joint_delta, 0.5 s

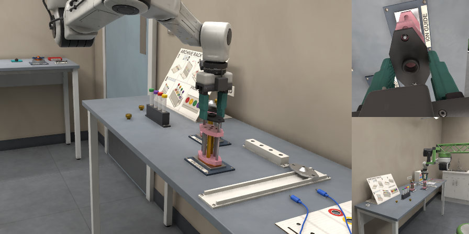R joints 87 106 -101 133 95 -71 130, 681 -214 991, 0 0 -100, -100 -7 0, 49. Torso joints 423. Base. Camera 156 -1127 1277, 39 88 -27, 92 -40 3

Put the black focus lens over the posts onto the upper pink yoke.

R496487481500477505506490 B500500500
